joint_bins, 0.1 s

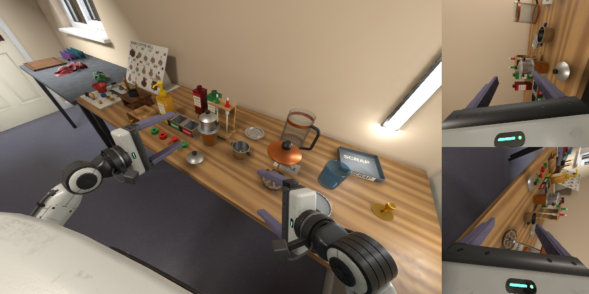R joints 3 13 -33 134 16 -75 102, 420 7 100, 59 55 -59, 55 25 79, 114. L joints -29 30 26 135 57 -31 85, 472 327 201, 96 -24 -14, -18 -15 -97, 97. Torso joints 378. Base. Camera 146 30 531, 66 27 -70, 37 -93 0

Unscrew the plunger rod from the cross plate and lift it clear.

139 133 114 127 121 126 110 227 129 134 115 126 109 142 102 180 128 128 128 128
